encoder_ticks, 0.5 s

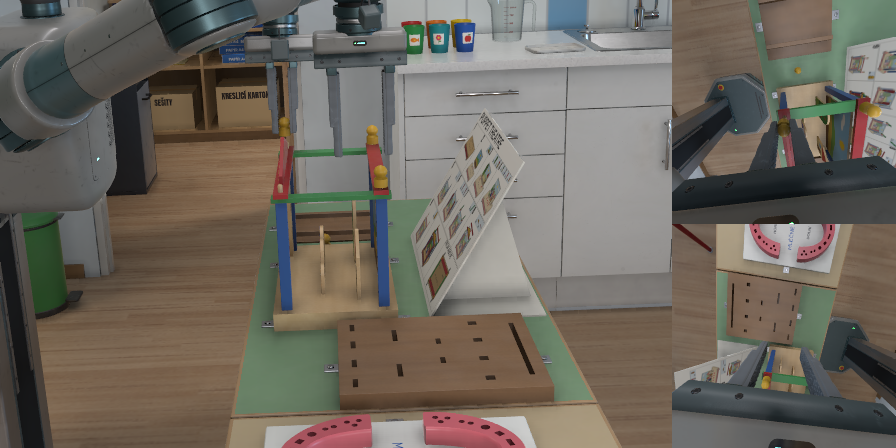R joints 120 43 -103 108 -68 90 -27, 550 -224 307, 0 0 -100, -100 0 0, 60. L joints 107 52 -88 135 109 -86 -7, 421 191 248, 0 -13 -99, 100 0 0, 21. Torso joints 661. Base. Camera 501 -1658 660, 0 95 -31, 100 -2 -4
3411,2539,874,3281,1278,3077,1741,60,3264,2639,1042,3580,3285,1074,1973,21,661,0,0,2048

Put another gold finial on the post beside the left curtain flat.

3411,2539,874,3281,1278,3077,1741,60,3258,2640,1040,3584,3277,1080,1975,0,661,0,0,2048
